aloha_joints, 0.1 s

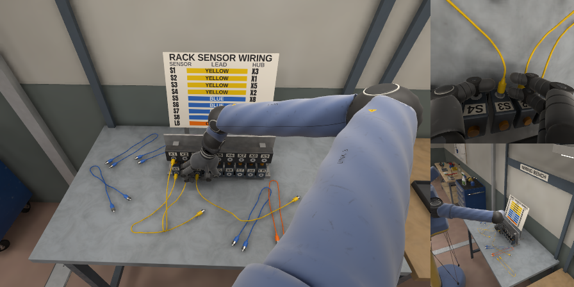R joints 89 42 -116 98 -47 2 51, 778 -193 36, 7 29 -96, -8 96 28, 24, tips 0 -24 158, 15 23 160, -15 22 160. Torso joints 845. Base. Camera 157 -264 853, 72 -1 -70, -2 -100 0
[1.554, 0.737, -2.031, 1.709, -0.828, 0.031, 0.882, 0.16, 0.000, -0.024, 0.158, 0.015, 0.023, 0.160, -0.015, 0.022, 0.160, 0.845, 0.000, 0.000, 0.000]

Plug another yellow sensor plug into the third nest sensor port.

[1.571, 0.751, -2.025, 1.737, -0.854, 0.036, 0.896, 0.16, 0.000, -0.024, 0.158, 0.015, 0.023, 0.160, -0.015, 0.023, 0.160, 0.845, 0.000, 0.000, 0.000]
